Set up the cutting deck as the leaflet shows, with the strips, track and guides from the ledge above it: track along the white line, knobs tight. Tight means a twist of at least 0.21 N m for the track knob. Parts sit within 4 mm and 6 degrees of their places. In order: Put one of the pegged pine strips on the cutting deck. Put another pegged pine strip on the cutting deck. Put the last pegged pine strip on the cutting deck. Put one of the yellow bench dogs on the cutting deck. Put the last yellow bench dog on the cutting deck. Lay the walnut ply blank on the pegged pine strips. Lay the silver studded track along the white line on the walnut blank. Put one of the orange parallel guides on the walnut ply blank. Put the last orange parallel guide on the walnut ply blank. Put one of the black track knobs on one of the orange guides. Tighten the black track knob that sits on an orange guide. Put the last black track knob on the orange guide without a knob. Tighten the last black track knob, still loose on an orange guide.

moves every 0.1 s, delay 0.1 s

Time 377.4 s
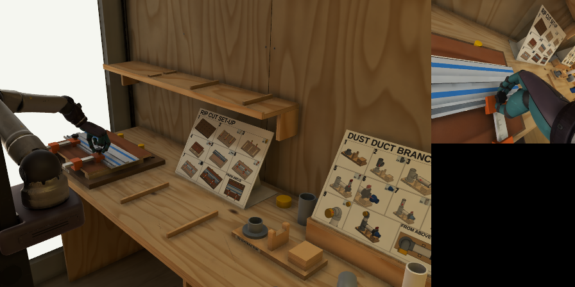C523 R369682675500600501600500501024t514526624i525565626m506565625r490540562l478539556e304605595

R500499499499553500500
R500499499499552500500
R501499499499540500500
hold
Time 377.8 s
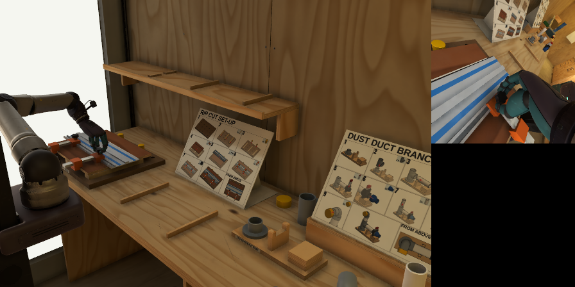C523 R369682675501600501581500441024t514526624i525565626m506566625r490540562l478539556e314616608

hold
hold
R500499498500501501500
hold
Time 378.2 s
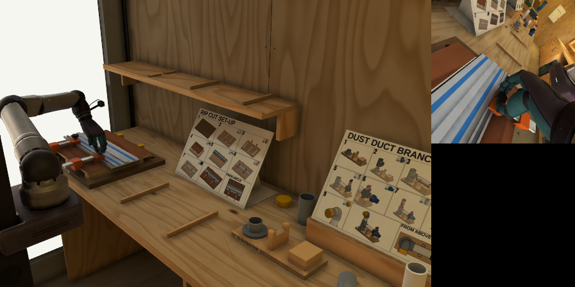C523 R369682675501600500572499430024t514525624i524564626m506566625r490540562l478539556e316617610

Rt503504500i499497499m500499500
Rt501502500i500499500
R500499499t500499500i500501500m500501500
Rt499497500i500503500m500503500
